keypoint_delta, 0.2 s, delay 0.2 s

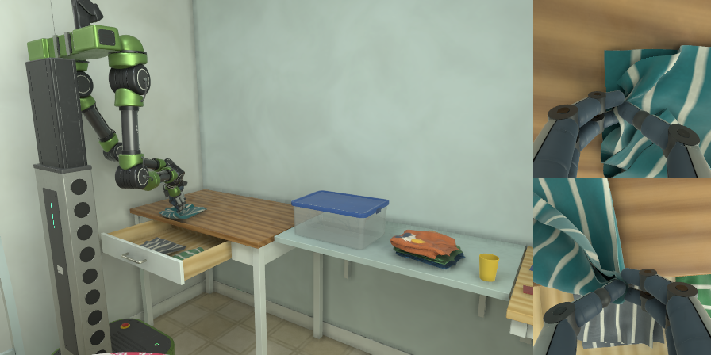R -469 549 1945, 18 95 27, 79 3 -61, 0, tips 0 -5 141, 12 7 144, -12 7 144. L -527 594 2190, 4 100 -3, 82 -5 -57, 0, tips 0 4 141, 12 -6 144, -12 -7 145. Base. Camera 1400, 0 20 98, 100 2 0

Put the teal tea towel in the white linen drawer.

R500500500t500515492i500486493m500486493 L499506501510500494491501507t500512505i500491502m500492502 B500500500
